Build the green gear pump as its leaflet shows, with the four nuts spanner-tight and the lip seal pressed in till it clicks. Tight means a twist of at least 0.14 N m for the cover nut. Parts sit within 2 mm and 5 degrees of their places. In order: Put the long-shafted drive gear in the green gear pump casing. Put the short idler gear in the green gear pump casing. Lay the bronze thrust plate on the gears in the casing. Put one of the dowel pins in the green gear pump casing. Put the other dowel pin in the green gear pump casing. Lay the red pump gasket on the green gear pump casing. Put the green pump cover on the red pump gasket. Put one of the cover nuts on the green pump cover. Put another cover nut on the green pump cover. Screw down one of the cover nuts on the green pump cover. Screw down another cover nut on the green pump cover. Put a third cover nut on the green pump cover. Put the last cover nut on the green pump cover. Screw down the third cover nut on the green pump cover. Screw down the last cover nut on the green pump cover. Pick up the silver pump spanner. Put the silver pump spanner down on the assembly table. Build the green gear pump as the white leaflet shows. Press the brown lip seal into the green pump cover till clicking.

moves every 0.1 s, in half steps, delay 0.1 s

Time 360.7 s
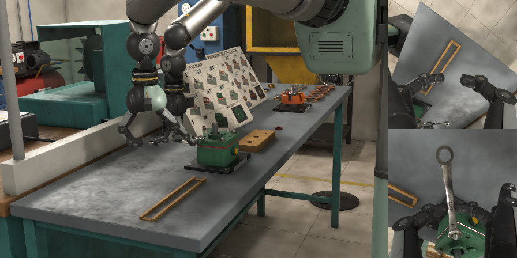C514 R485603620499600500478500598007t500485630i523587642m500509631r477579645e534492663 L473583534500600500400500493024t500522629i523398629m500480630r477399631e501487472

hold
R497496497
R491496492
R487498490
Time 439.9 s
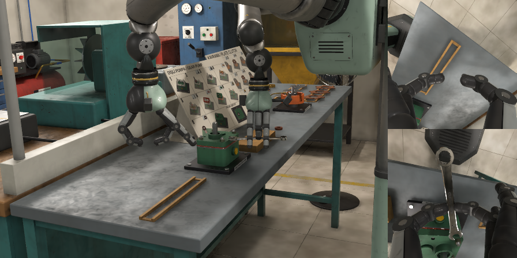C514 R547603615499599490485490402007t500485629i523578645m500509631r477578645e549504691 L473583534500600500400500493024t500522629i523398629m500480630r477399631e501487472

R503500503498498501500
R502500509497494503500
R502498512496492501500
R500498513496492501500
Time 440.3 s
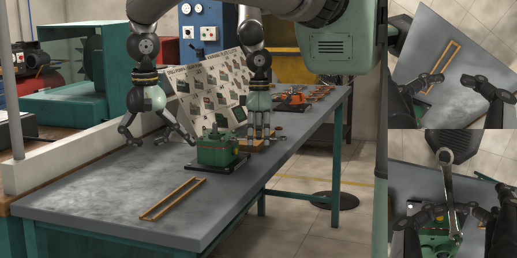C514 R547603615498599489488489401007t500485629i523578645m500509631r477578645e550505692 L473583534500600500400500493024t500522629i523398629m500480630r477399631e501487472

R500498513494490502500
R502498512494490502500
R499500508496492501500
R495500507
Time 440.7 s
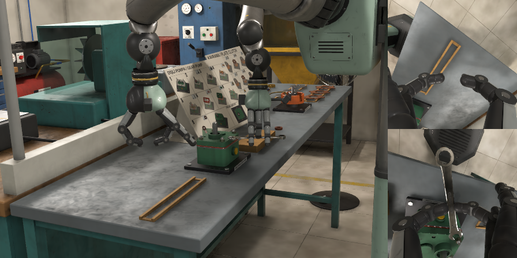C514 R546603618498599484495484401007t500485629i523578645m500509631r477578645e555505697 L473583534500600500400500493024t500522629i523398629m500480630r477399631e501487472

R490500503
R490500500
R492500499
R494500499
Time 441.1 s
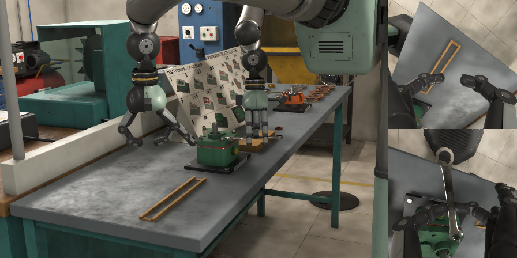C514 R544603619498599484497484401007t500485629i523578645m500509631r477578645e556505698 L473583534500600500400500493024t500522629i523398629m500480630r477399631e501487472

R496500501
hold
R500498500
R500498500
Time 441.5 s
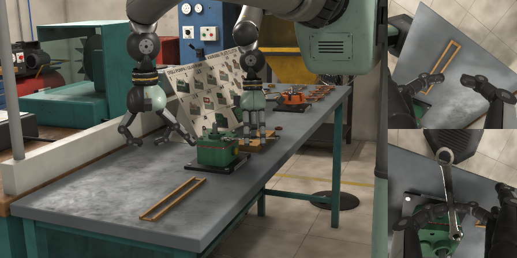C514 R543603618498599484497484401007t500485629i523578645m500509631r477578645e556505698 L473583534500600500400500493024t500522629i523398629m500480630r477399631e501487472

hold
R500498500
R498498501
hold
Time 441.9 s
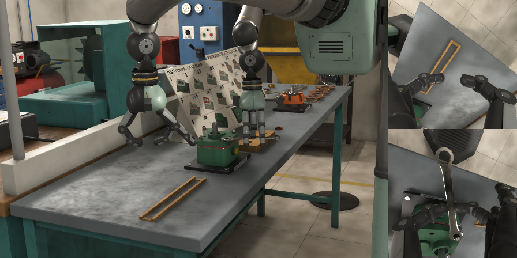C514 R542603618498599484497484401007t500485629i523578645m500510631r477578645e556505698 L473583534500600500400500493024t500522629i523398629m500480630r477399631e501487472

R503498500
hold
Rt500505498m500490494
hold
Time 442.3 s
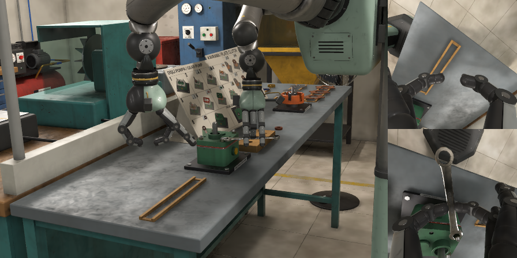C514 R542603618498599484497484401007t500485629i523578645m500510631r477578645e555505698 L473583534500600500400500493024t500522629i523398629m500480630r477399631e501487472

hold
hold
R503500503
R503500500500502500500
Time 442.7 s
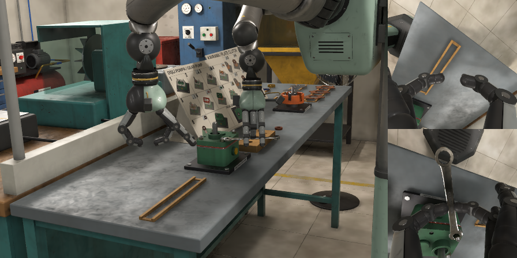C514 R542603618498599484497484401007t500485629i523578645m500510631r477578645e555505698 L473583534500600500400500493024t500522629i523398629m500480630r477399631e501487472

R502500496499504498500
R502498493499508498500
R501498492500510500500
R501498492500512500500
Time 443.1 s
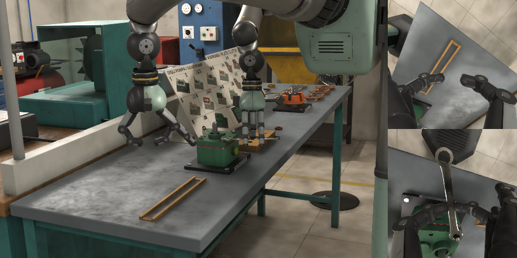C514 R542603617499599483493483402007t500485629i523578645m500509631r477578645e555505697 L473583534500600500400500493024t500522629i523398629m500480630r477399631e501487472

R503498503500500500500
hold
hold
hold
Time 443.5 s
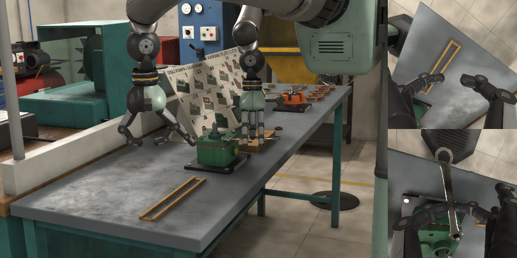C514 R542603617498599483492483402007t500485629i523578645m500509631r477578645e555506697 L473583534500600500400500493024t500522629i523398629m500480630r477399631e501487472

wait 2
R503500500500502500500
R502500499498504501500
R503500497498506501500
R503498497500506500500
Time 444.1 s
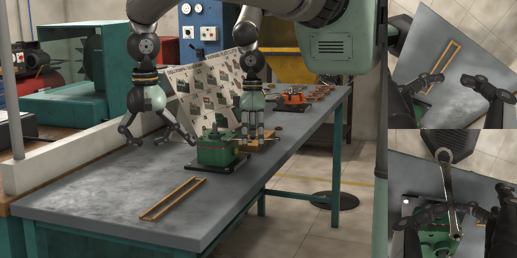C514 R542603617498599483490483402007t500485629i523578645m500509631r477578645e555506697 L473583534500600500400500493024t500522629i523398629m500480630r477399631e501487472

R503498497500506500500
R502498496
R502498496501504502500
R503500497501506502500
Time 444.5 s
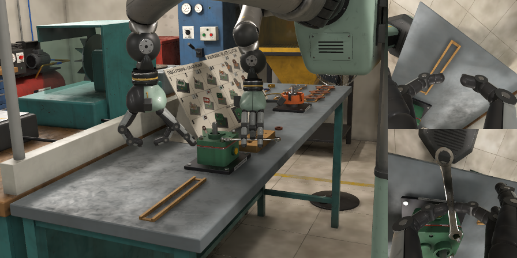C514 R542603616497599483487483402007t500485629i523578645m500509631r477578645e555506697 L473583534500600500400500493024t500522629i523398629m500480630r477399631e501487472

R503500497
R503498497500504500500
R503498497500506500500
R503498495
